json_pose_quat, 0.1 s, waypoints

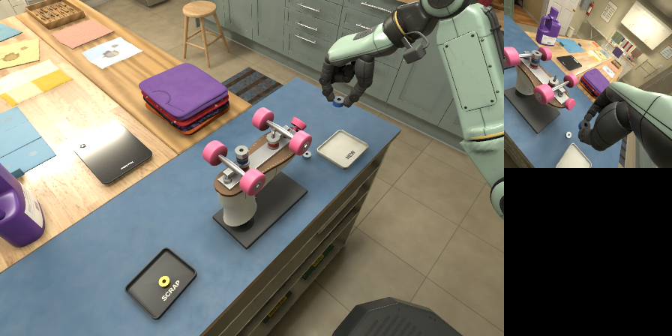R 555 -25 281, 1 0 -100, 96 28 1, 8, tips 20 38 148, 21 76 149, 8 54 76, -13 51 68. Camera 269 484 704, 49 -42 -76, -68 -74 -3
{"arm": {"position": [0.555, -0.025, 0.281], "rotation": [0.003, 0.600, 0.800, 0.002], "gripper": 0.008, "thumb": [0.020, 0.038, 0.148], "index": [0.021, 0.076, 0.149], "middle": [0.008, 0.054, 0.076], "ring": [-0.013, 0.051, 0.068]}}

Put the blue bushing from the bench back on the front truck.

{"arm": {"position": [0.574, 0.030, 0.307], "rotation": [0.001, 0.559, 0.829, -0.001], "gripper": 0.000, "thumb": [0.021, 0.047, 0.146], "index": [0.023, 0.068, 0.147]}}
